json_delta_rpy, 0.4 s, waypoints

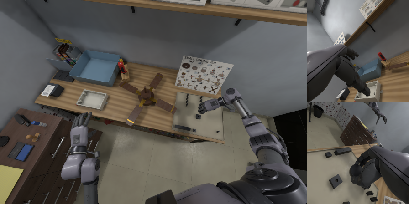R 347 -482 135, 9 15 -98, 4 99 16, 37, tips 14 22 124, 23 74 126, 5 74 126, -12 65 122, -32 66 110. L 448 280 328, 70 -12 -71, -70 12 -71, 96, tips 15 12 123, 26 -105 124, 5 -106 125, -16 -106 122, -40 -102 103. Base. Head -18 66. Camera 217 -18 915, 39 -13 -91, -31 -95 0

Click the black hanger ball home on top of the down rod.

{"right": {"position": {"x": 116.1, "y": 105.8, "z": 43.2}, "rotation": {"roll": 2.0, "pitch": 1.1, "yaw": 1.8}, "grip": 0.23, "thumb": {"thumb_x": 7.0, "thumb_y": 38.0, "thumb_z": -15.0}, "index": {"index_x": -2.0, "index_y": -25.7, "index_z": -7.4}, "middle": {"middle_x": 0.0, "middle_y": -15.5, "middle_z": -4.6}, "ring": {"ring_x": -0.3, "ring_y": -0.1, "ring_z": 0.0}, "little": {"little_x": 0.4, "little_y": -0.1, "little_z": 0.0}}, "left": {"position": {"x": 0.0, "y": 0.2, "z": 0.1}, "rotation": {"roll": -0.1, "pitch": 0.0, "yaw": -0.1}, "thumb": {"thumb_x": 0.0, "thumb_y": -0.1, "thumb_z": 0.0}, "index": {"index_x": 0.0, "index_y": 0.1, "index_z": 0.0}, "middle": {"middle_x": 0.0, "middle_y": 0.1, "middle_z": 0.0}}, "base": {"forward": 0.1, "left": 0.1, "turn_left": 0.0}, "head": {"pan": 0.1, "tilt": 0.0}}
